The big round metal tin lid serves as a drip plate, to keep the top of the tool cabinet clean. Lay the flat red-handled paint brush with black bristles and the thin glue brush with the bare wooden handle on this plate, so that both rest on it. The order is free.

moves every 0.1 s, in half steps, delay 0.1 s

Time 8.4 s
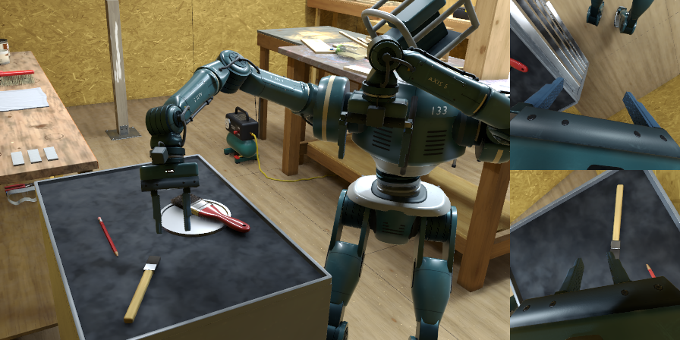C525 R463634459511587451402501480043e486577554 L562604486500600500596500471110e630580484

R454516429474532499500
R467518445480526500500
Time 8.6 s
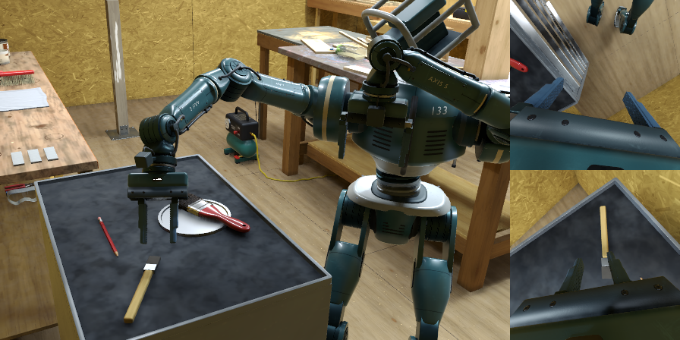C525 R457635449504580441400501493043e487580549 L562604487500600500596500471110e630580484

R481512470487516502500
hold
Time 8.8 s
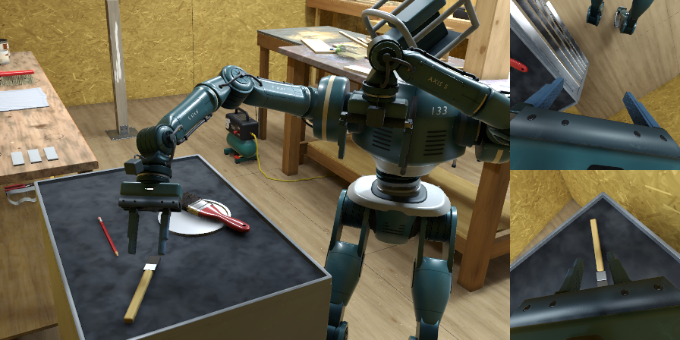C525 R453637443499576435400501503043e488584546 L562604486500600500596500471110e630580484

hold
hold
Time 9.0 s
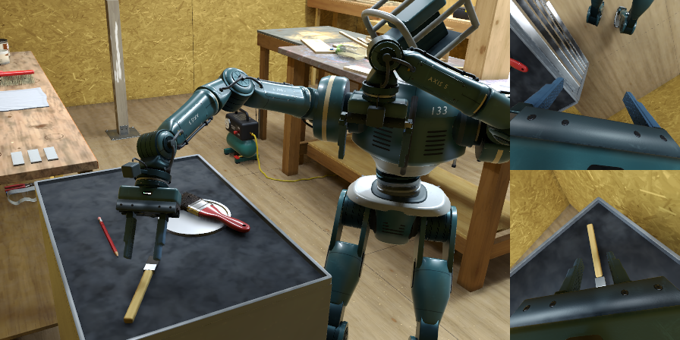C525 R452637442496574433400500506043e488584545 L562604486500600500596500471110e630580484

R502516502
R505532505
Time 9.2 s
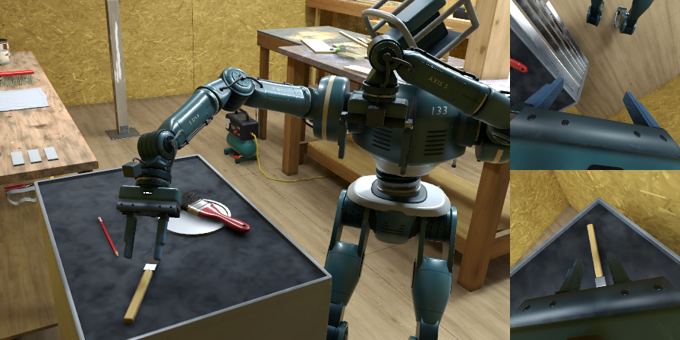C525 R453637442496574433400500506043e488584545 L562604487500600500596500471110e630580484

R505544507500498500500
R505546505
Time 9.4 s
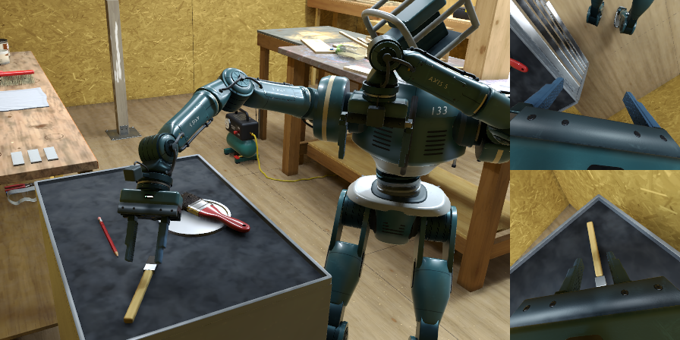C525 R453640442496574433400500506043e487585546 L562604487500600500596500471110e630580484

R504540503e503504492
R502530500e508498487
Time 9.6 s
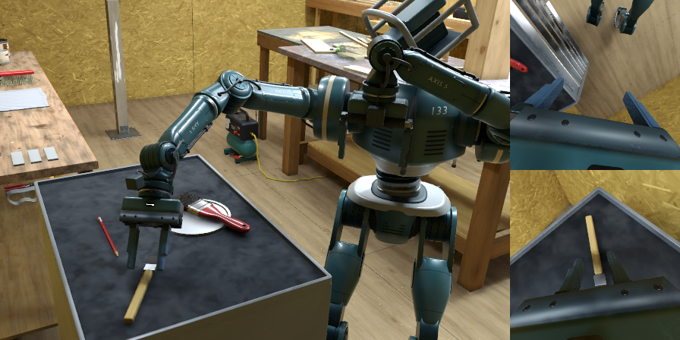C525 R453645443497574433400500505043e486586546 L562604487500600500596500471110e630580484

Re508496491
R498504500
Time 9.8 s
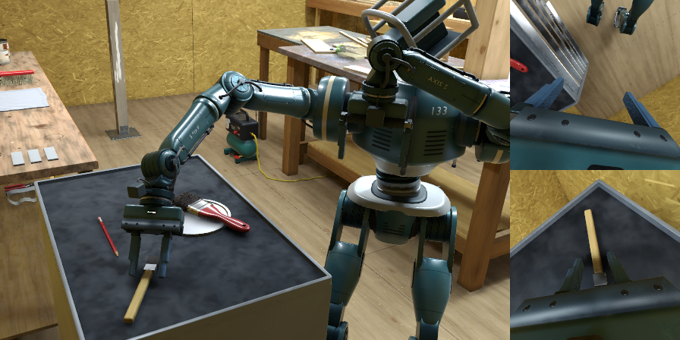C525 R454649443497574433400500505043e487586545 L562604486500600500596500471110e630580484

hold
hold
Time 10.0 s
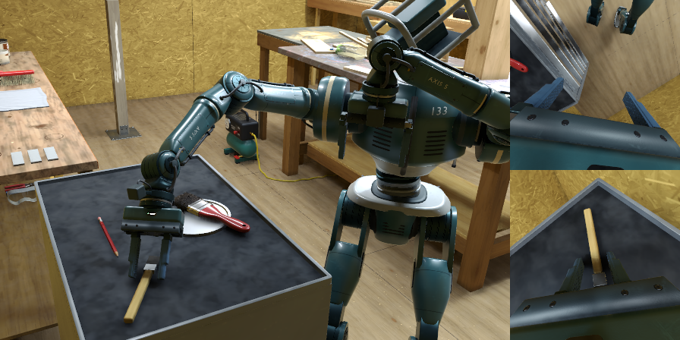C525 R453649443497574433400500505043e488586544 L562604487500600500596500471110e630580484

R500500500500500500460
R500500500500500500460
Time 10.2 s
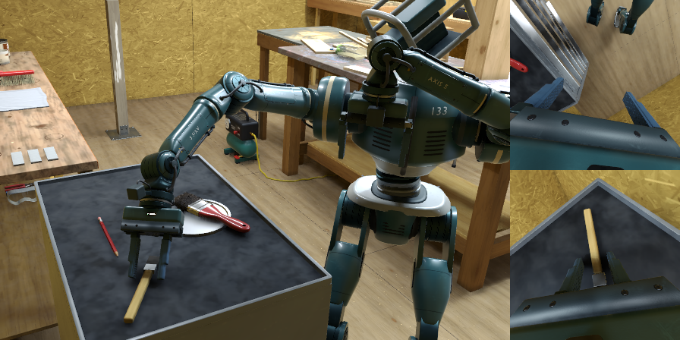C525 R453649443497574433400500505043e488586544 L562604487500600500596500471110e630580484

R498500500500500500460
hold
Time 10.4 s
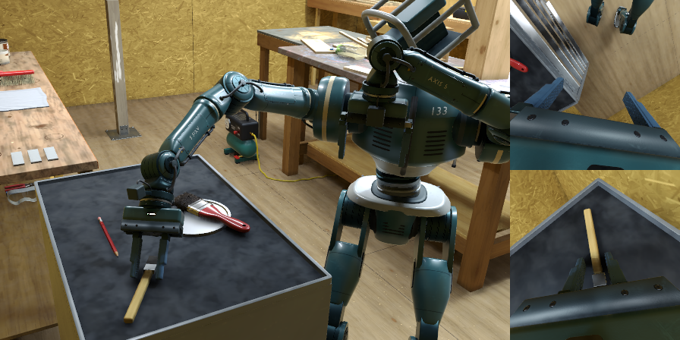C525 R453649443497574433400500505032e488586544 L562604487500600500596500471110e630580484

hold
hold
